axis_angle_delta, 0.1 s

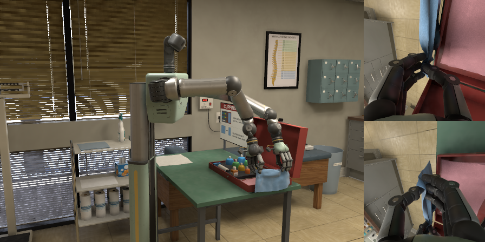R 566 -72 116, 24 -34 -91, -54 73 -42, 0, tips 0 -7 143, 23 4 145, 0 10 147, -23 4 144. L 709 30 109, 25 -33 -91, -52 74 -42, 0, tips 0 6 143, 23 -5 145, 0 -12 147, -23 -4 145. Base. Camera 519 -1671 631, -22 96 -15, 97 23 0

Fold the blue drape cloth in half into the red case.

right position: -0.9 1.2 -1.0; rotation: 0.99 0.13 0.00 0.5; gripper: 0.0; thumb: 0.0 0.5 -0.2; index: 0.0 0.0 0.0; middle: 0.0 -0.7 -0.3; ring: 0.0 -0.1 0.0
left position: -0.9 1.3 -1.1; rotation: 0.54 0.84 0.03 0.7; thumb: 0.0 -0.6 -0.3; index: 0.0 0.2 -0.1; middle: 0.0 0.7 -0.3; ring: 0.0 0.0 0.0
base: 0.0 0.0 0.0
